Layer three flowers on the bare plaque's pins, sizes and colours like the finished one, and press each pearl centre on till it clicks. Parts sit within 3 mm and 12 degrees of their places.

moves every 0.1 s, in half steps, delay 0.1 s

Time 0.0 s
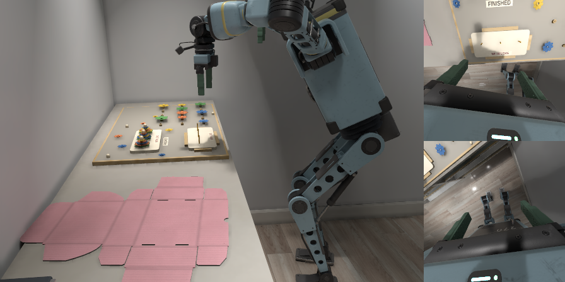C519 R553542686499600500521500598110e552510760 L494575590501600500521500598110e553507542

hold
B500501503
B501505511
B502510523
B504515534
B505520544
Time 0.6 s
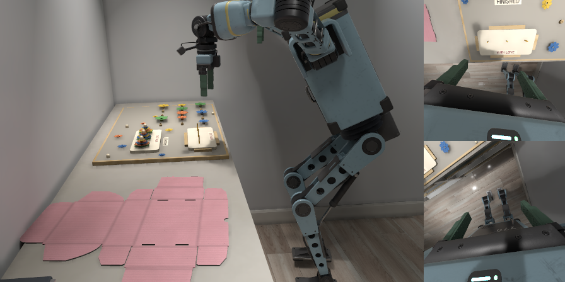C519 R551542681499600500516500599110e548510756 L496574581501600499516500599110e556507538

B505524554
B505527562
B505529568
B506532573
B506534576
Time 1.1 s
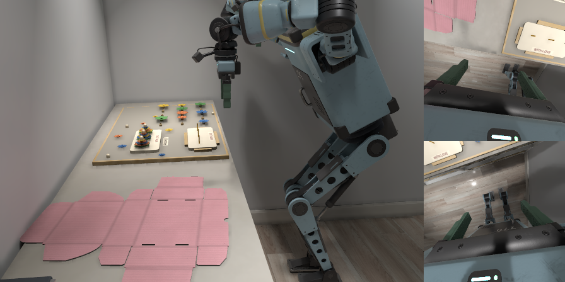C519 R544542654499600500496500600110e525510725 L510575546501600500497500600110e579507514

B506534578
B506534578
B506533576
B506532572
B505529567
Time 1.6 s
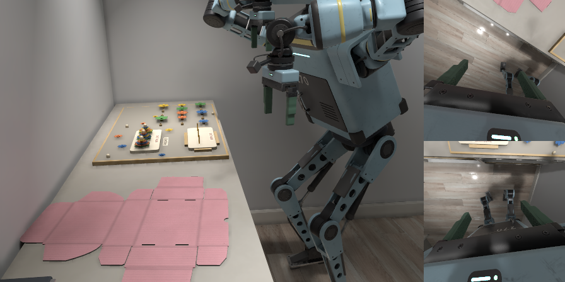C519 R545542609499600500465500594110e506510676 L547575496501600500465500594110e619507490

B505526560
B504523552
B504519543
B503514533
B502509522
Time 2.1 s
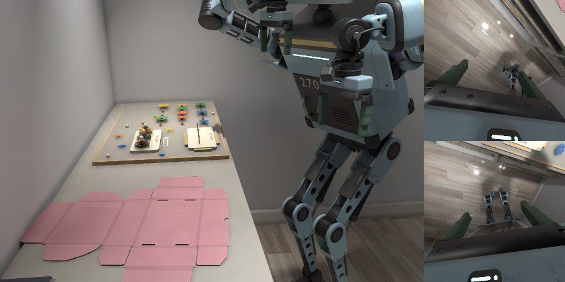C519 R553542582499600500447499585110e501510637 L578575472500600501447500585110e652507480

B501504510
hold
hold
hold
hold
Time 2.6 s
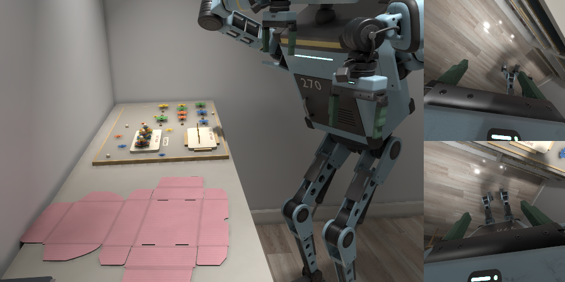C519 R555542579499600500445500583110e501510630 L582575469501600500445500583110e658507479

R484510511500502500500e491498528
R463520528500506500474e483496558
R442530546500510500500e473512581
R430538557500514500500e475514601
R424542560500518500500e480522604
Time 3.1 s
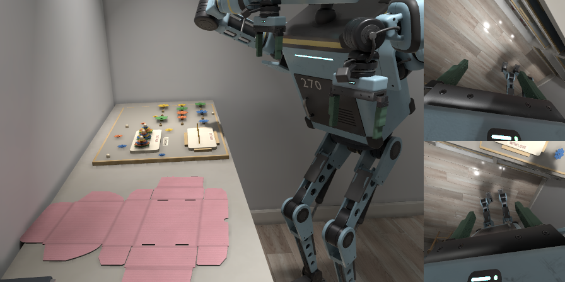C519 R545547586499600500449500586084e498510641 L582575469501600500445500583110e658507479

R424540560500520500500e481536602
R422542560500520500500e487546598
R422542560500522500500e494548595
R422542560502524500500e502546591
R422542560502524502500e508546590
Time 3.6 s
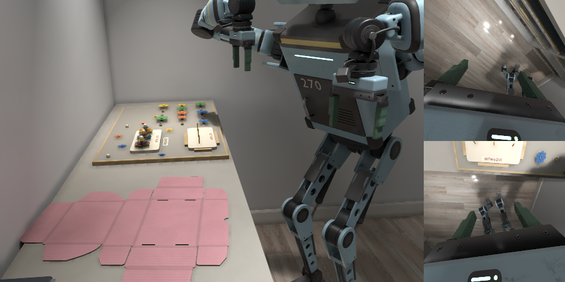C519 R524558603500600499467500594084e493521669 L582574469501600500445500583110e658507479

R422542558500526502500e515544587
R422542558500526500500e522538581
R422542560500526500500
R422540560500528500500
R424540560500528502500
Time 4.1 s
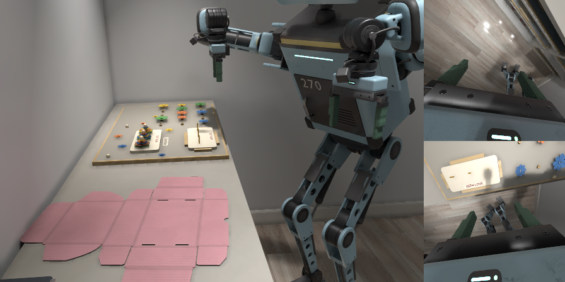C519 R502570619500600500491500600084e498532693 L582575469501600500445500583110e658507479

R422542560500528502500
R422542558500526500500
R422542558500526500500
R422540558500526502500
R422540560500524502500
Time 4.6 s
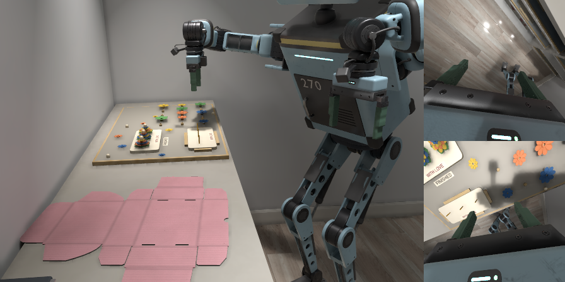C519 R481581635500600500516500599084e506540707 L582575469501600500445500583110e658507479

R424542560500522500500
R422542558500522500500
R422542558500522500500
R422540558500520500500
R425538556500516502500
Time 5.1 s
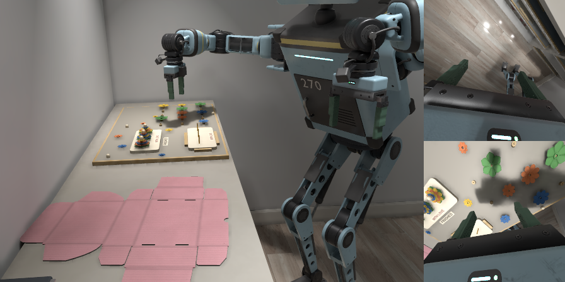C519 R460593652501600500537500593084e509544711 L582575469501600500445500583110e658507479

R430536550500514502500
R447530539500510502500
R462520526500506502500e492496491
R482508512
R494500501
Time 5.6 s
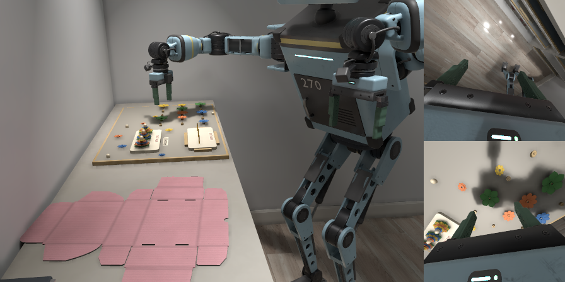C519 R445601663500600500546500589084e508545709 L582574469501600500445500583110e658507479

hold
hold
hold
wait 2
R492516491500498500479
R485532485
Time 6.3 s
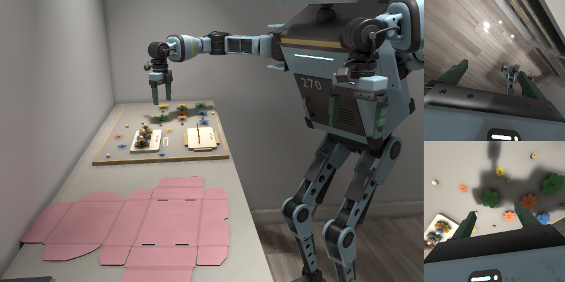C519 R444601663500600500546500589084e507545709 L582575469501600500445500583110e658507479

R487550486500496500500
R495558495500496500500
R500554500
R500544502500498500500
R500530502
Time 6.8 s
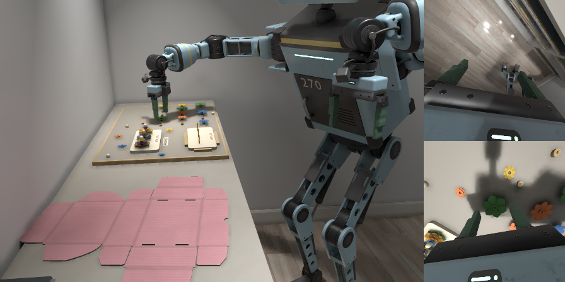C519 R443614661500600500543500590063e505548706 L582575469501600500445500583110e658507479

R500518500
R500508500
R500502500
hold
R500500500500500500485
hold
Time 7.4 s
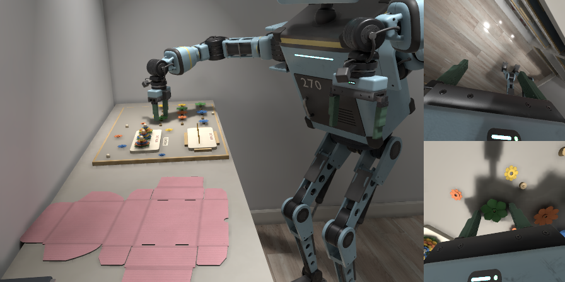C519 R443618661500600500543500591063e505549705 L582575469501600500445500583110e658507479

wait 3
R500500500500500500495
hold
hold
R500484498
R503468495
R515452483
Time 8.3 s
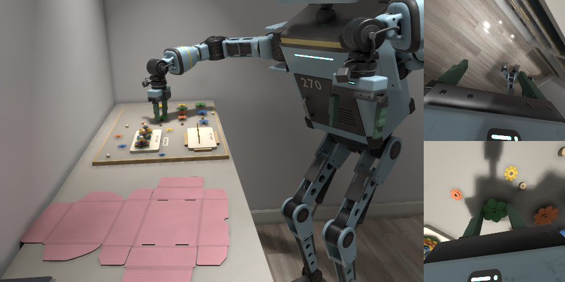C519 R443618661500600500543500591051e505549706 L582575469501600500445500583110e658507479

R529444464
R546454442
R557474426
R561488419e489494486
R563496418e486494480
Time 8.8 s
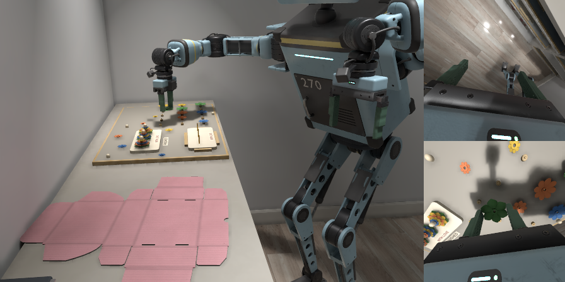C519 R450606651500600500543500590051e505547706 L582575469501600500445500583110e658507479

R565500418e483498475
R563500418500498498500
R560502423
R555500430
R542500445500500500500
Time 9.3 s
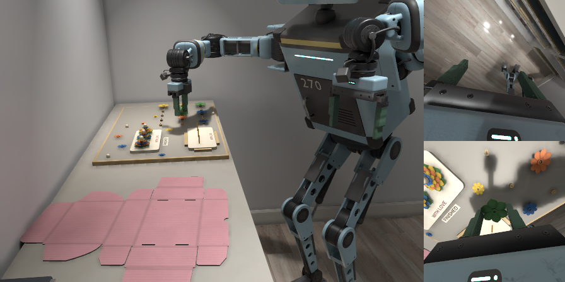C519 R468605629500600500542500591051e500546698 L582575469501600500445500583110e658507479

R529500462
R515502481
hold
hold
hold
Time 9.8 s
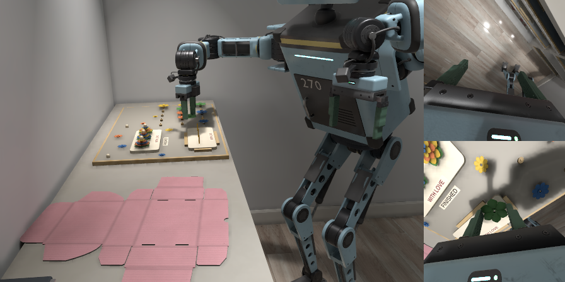C519 R476605618500600500542500591051e497547693 L582575469501600500445500583110e658507479

hold
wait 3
R516502491
R533504483
R535508481
R529510484
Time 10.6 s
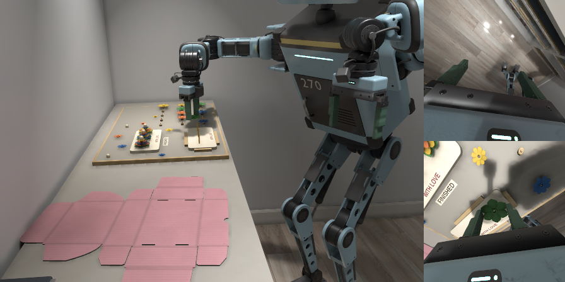C519 R481606615500600500542500591051e497547692 L582575469501600500445500583110e658507479

R518512490
R505516497
R500518500e500498498
R500520500
R500528500
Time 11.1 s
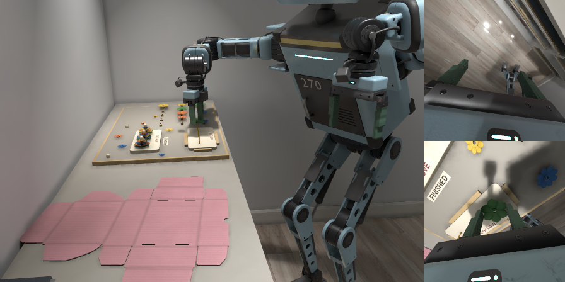C519 R484610614500600500542500591051e496548690 L582574469501600500445500583110e658507479

R500540500
R498534500
R500522500
R500510500
hold
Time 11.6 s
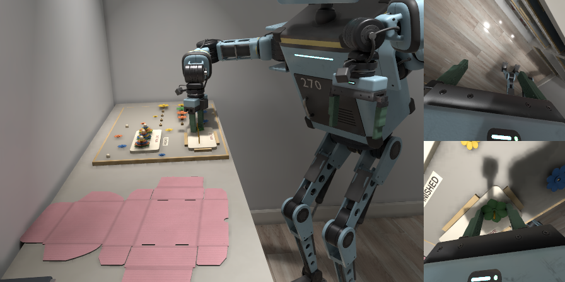C519 R484617614500600500542500591051e496551690 L582575469501600500445500583110e658507479

hold
R500500500500500500510
R500498500500500500508
hold
hold
hold
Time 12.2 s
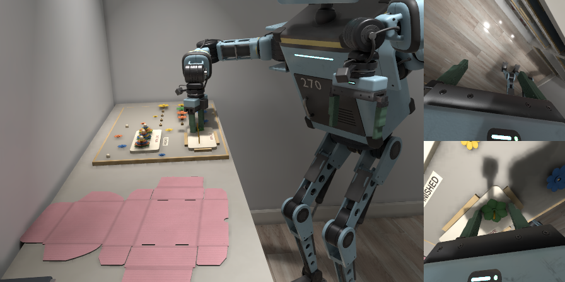C519 R484617614500600500542500591059e496551690 L582575469501600500445500583110e658507479

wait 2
R500478500
R499456504500500500504
R493448526
R488454551
R480472575
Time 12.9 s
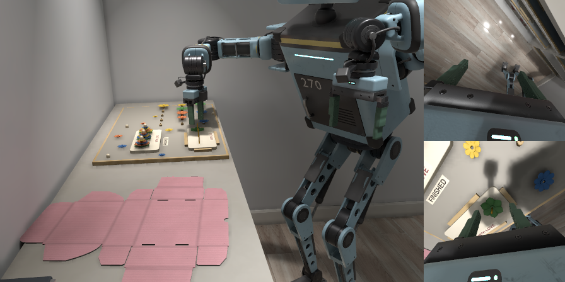C519 R483608617500600500542500591063e497548692 L582575469501600500445500583110e658507479

R477494592
R477506598
R475506599
R475506599
R475506599
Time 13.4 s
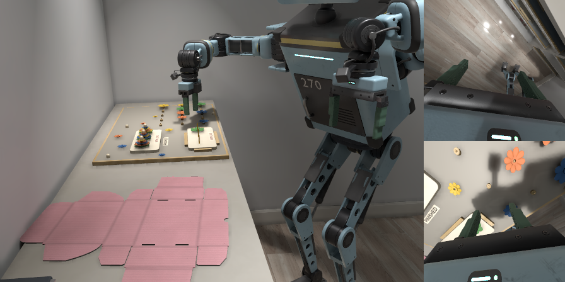C519 R476607643500600500542500591063e509546711 L582575469501600500445500583110e658507479

R475506599
R475506599
R475506599500502500500
R477506598
R475504599e538500529
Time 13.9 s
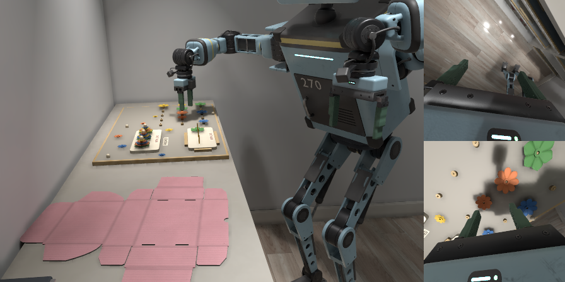C519 R469609670500600500542500591063e523545724 L582575469501600500445500583110e658507479

R474506597e533504524
R476506593e526502519
R478504584e523498514
R485504566
R491504545
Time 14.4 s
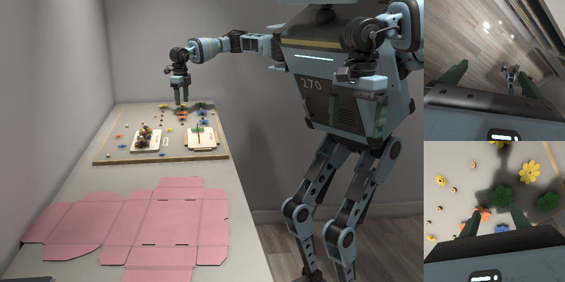C519 R463610695500600500543500590063e531544729 L582575469501600500445500583110e658507479

R494500522
R497500507
hold
R500500500
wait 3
R502514502
R503526504
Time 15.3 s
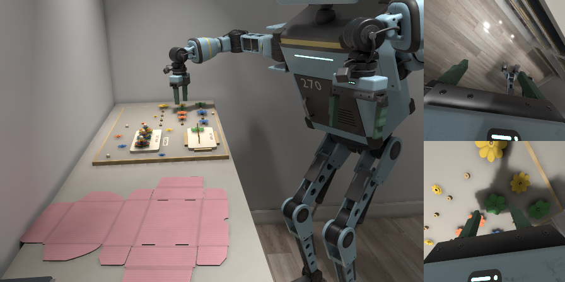C519 R462610699500600500543500591063e532544730 L582575469501600500445500583110e658507479

R500530502
R500528500
R500522500
R500514500
hold
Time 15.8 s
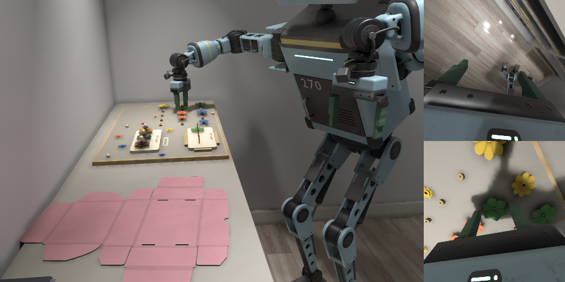C519 R462617699501600500543500591063e531544729 L582575469501600500445500583110e658507479

hold
R500500500500500502485
hold
hold
R500500500500500500495
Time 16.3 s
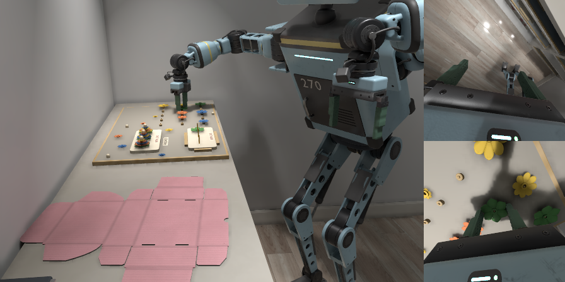C519 R462618699500600500542500591051e532544730 L582575469501600500445500583110e658507479

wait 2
R500484500
R501466496
R505450475
R508444449
R512454424
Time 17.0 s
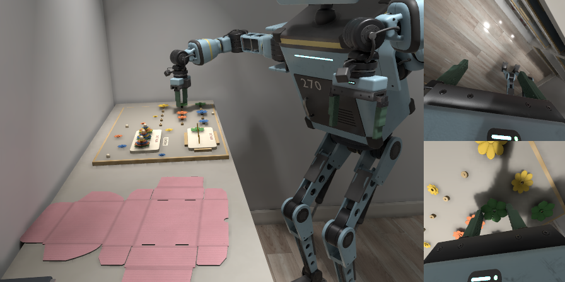C519 R463612697499600500543500590051e532544730 L582575469501600500445500583110e658507479

R516472405500500498500
R518490396
R518498395
R516500395
R516500395
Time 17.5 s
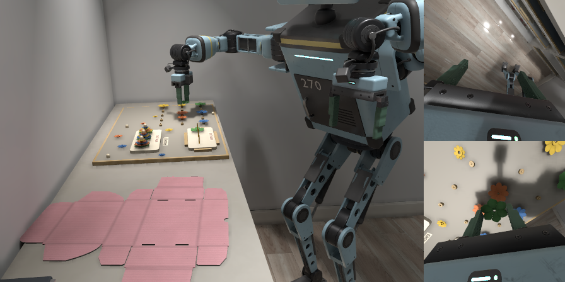C519 R466605675500600500543500590051e524544725 L582575469501600500445500583110e658507479

R518502395
R518502396e443500448
R516500397
R516498395
R518502395
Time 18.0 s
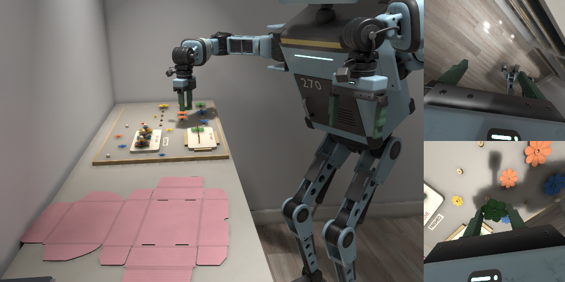C519 R471604644500600500543500590051e509545711 L582575469501600500445500583110e658507479

R516500395
R516500397
R518500396500498500500e456498413
R517500399
R514500407
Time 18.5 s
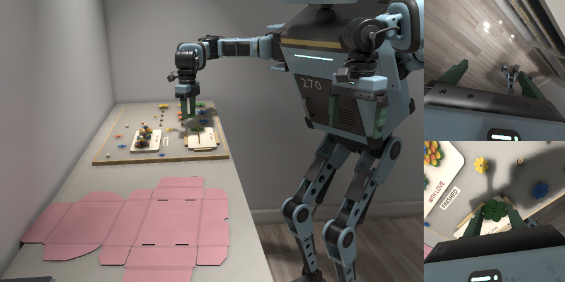C519 R476605615500600501542499591051e496547690 L582575469501600500445500583110e658507479

R512500428
R509500451
R504500477
hold
R500500500
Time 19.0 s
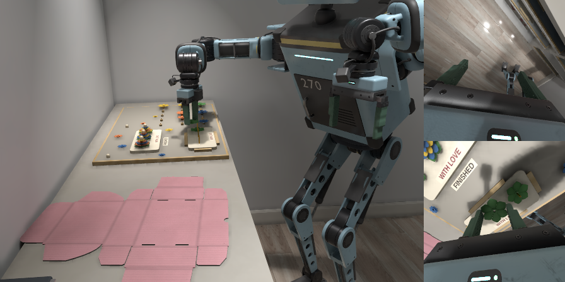C519 R479605598500600501542500591051e491547675 L582575469501600500445500583110e658507479

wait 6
R498500502
hold
hold
hold
R515504493
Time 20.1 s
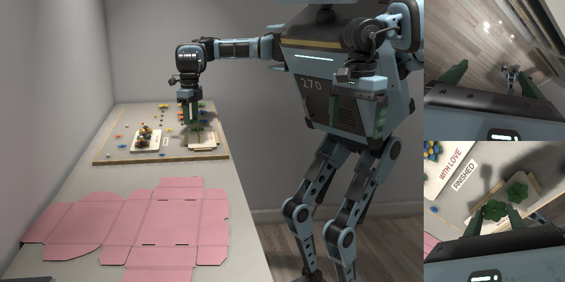C519 R479605598500600500542500591051e491547675 L582575469501600500445500583110e658507479

R528506486
R528510486
R521514492
R511516496
R504514499
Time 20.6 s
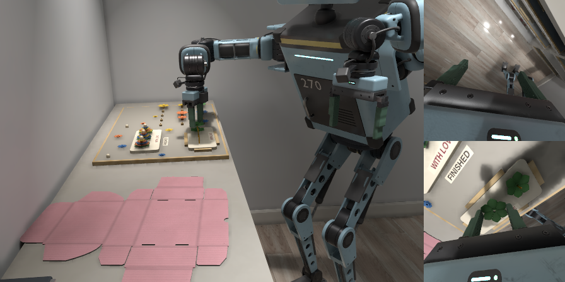C519 R484606596500600500542500591051e490548673 L582575469501600500445500583110e658507479

R500516500
R500522500
R500530500
R500546500
R498540500502500500506
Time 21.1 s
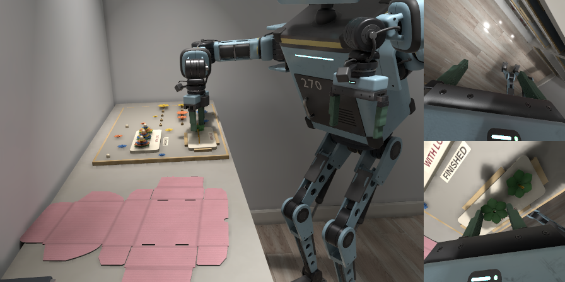C519 R485611595499600500542501591052e491550673 L583575469501600500445500583110e658507479

R498524500500500500504
hold
hold
hold
hold
hold
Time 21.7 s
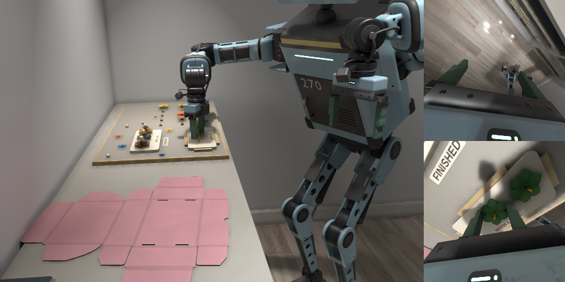C519 R485617595500600500542500591051e491553672 L582575469501600500445500583110e658507479

R498492502
R500482502
R500468502
R496458503e498476502
R487456507e500472508
R476460513
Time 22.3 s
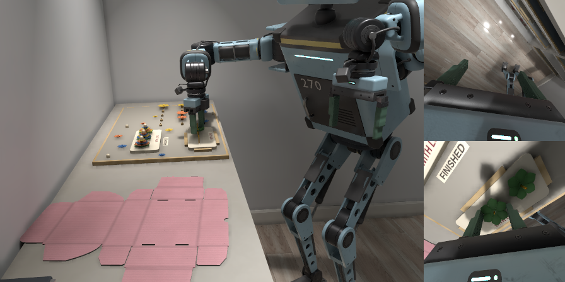C519 R485611595500600500542500591051e490550673 L582575469501600500445500583110e658507479

R472476514
R472494512
R483500507
R495500503
hold
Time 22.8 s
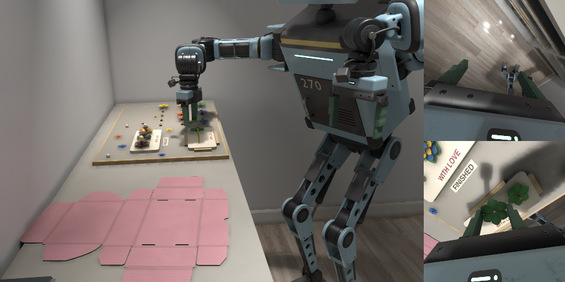C519 R479606599500600500542500591051e491547675 L582575469501600500445500583110e658507479

hold
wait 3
R513502493504500511500
R524504487511500522500
R526506485514500528500
R524510487513500526500
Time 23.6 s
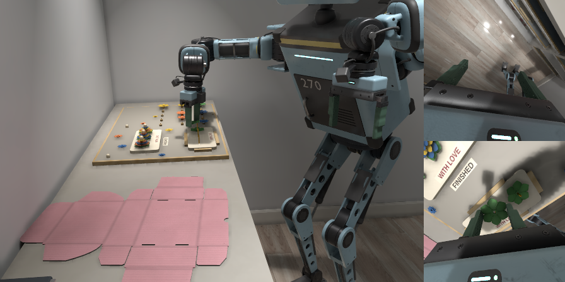C519 R481606597492600504542500591051e490547673 L582575469501600500445500583110e658507479

R515514493509500516500
R505516497505500507500
R502516500
R500520500
R500530500
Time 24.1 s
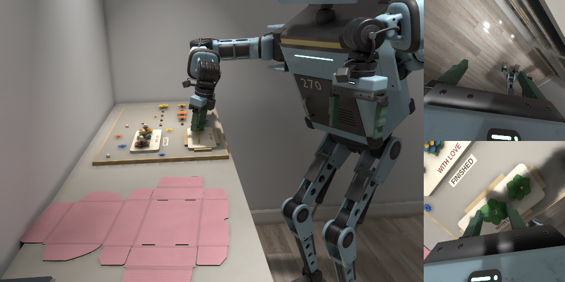C519 R485610595478597511542499591051e489548666 L582575469501600500445500583110e658507479

R500540500
R500536500
R500524500
R500512500
hold
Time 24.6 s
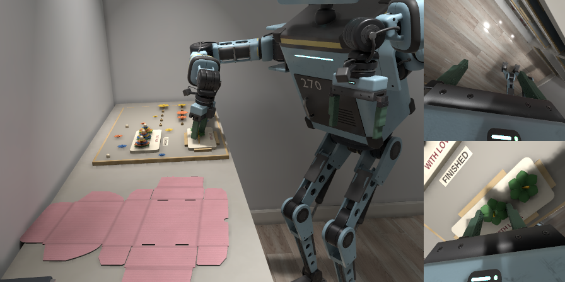C519 R485617595478597511542500591051e489551666 L582574469501600500445500583110e658507479

hold
R500502500
R500490500502500500500
R500470500
R498452500
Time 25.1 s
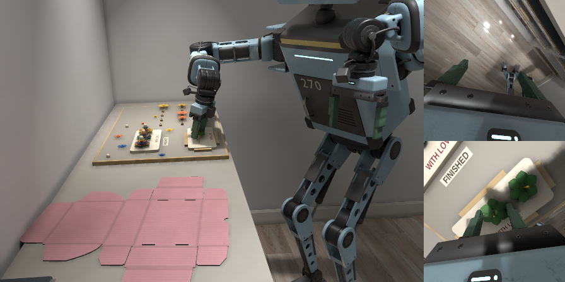C519 R485617595478597511542499591051e489551666 L582575469501600500445500583110e658507479

R491446506
R482446510e501468514
R474466513
R472490514
R481500508
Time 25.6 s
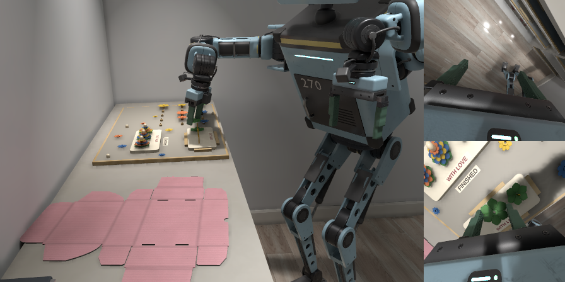C519 R480604598478597511542499591051e490545669 L582575469501600500445500583110e658507479

hold
hold
R500500500
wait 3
R515508493
R528514486
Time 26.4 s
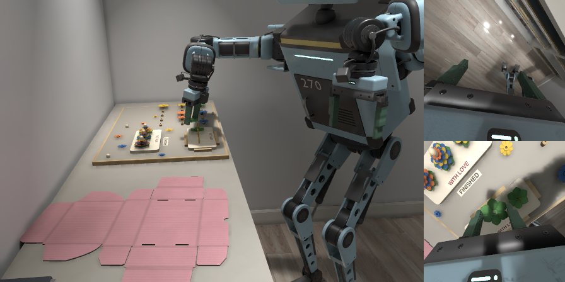C519 R479604598478597511542499591051e490545670 L582575469501600500445500583110e658507479

R528518486
R522518489
R513518495
R504516499
R500518500
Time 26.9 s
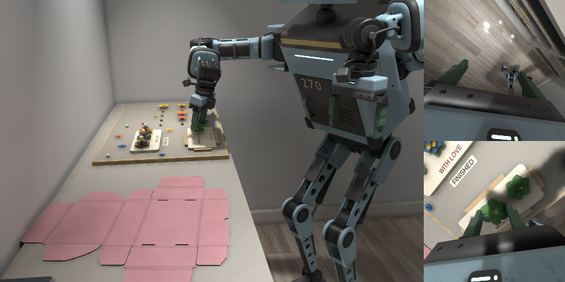C519 R485609596478597511542499591051e489547666 L582575469501600500445500583110e658507479

R498520500
R500530500
R500536500
R500532500
R500522500
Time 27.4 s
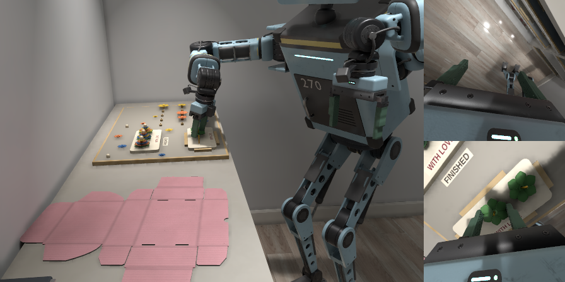C519 R485616595478597511542499591051e489551666 L582575469501600500445500583110e658507479

R500512500
hold
hold
R500502500
R500490500
R500470500
